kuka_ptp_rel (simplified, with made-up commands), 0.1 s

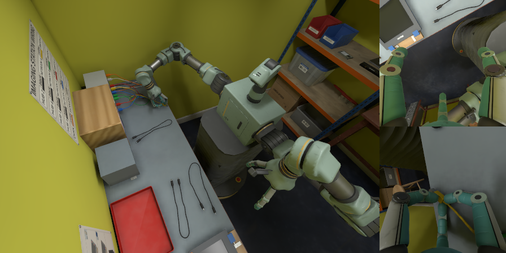R joints 109 78 -121 99 -93 110 -151, 325 -411 806, -36 41 -84, 55 -63 -54, 12, tips 0 -18 132, 11 5 133, -10 5 133. L joints 154 63 -103 114 -114 160 -101, 270 334 1126, 0 0 -100, 0 -100 0, 142, tips 0 82 147, 71 -41 147, -71 -41 147. Torso joints 222. Base. Camera 630 328 1714, -34 -45 -82, -86 49 9

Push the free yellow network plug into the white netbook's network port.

R: PTP_REL {A1 0.19, A2 -0.11, A3 0.10, A4 -0.08, A5 -0.03, A6 0.31, A7 -0.02}
R: GRIP(0.0)
